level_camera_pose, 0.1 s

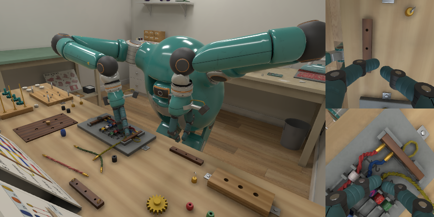R -130 395 674, 24 96 -14, 19 -19 -96, 45, tips 0 -6 143, 12 102 130, -12 10 147. L 67 341 540, 4 100 6, -61 7 -79, 48, tips 0 9 145, 12 -9 146, -12 -103 128. Base. Camera 434, 2 42 91, 100 -4 0
R468599418524596486519481404045t500500500i500500500m500500500 L517585385504600506439507421048t500500500i500500500m500500500 B500500500

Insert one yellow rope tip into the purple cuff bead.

R468599419524596486519481404055t500491502i500502498
